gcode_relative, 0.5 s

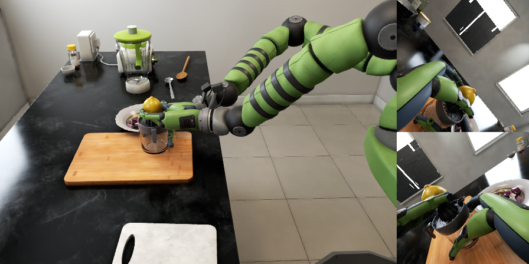R 805 -180 53, 51 73 -45, 83 -55 5, 89, tips 15 -10 144, 23 94 144, 6 94 144. L 808 -181 152, 61 -78 -14, -79 -62 0, 35, tips 15 -6 146, 15 -76 144, 6 -36 67. Camera 717 642 585, -3 -85 -53, -100 4 0

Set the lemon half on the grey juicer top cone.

T1 G91 G1 X0.0 Y0.0 Z0.0 A0.0 B0.0 C0.0 S73.7
T2 G91 G1 X0.2 Y-0.4 Z-2.3 A0.0 B0.0 C0.0 S19.5
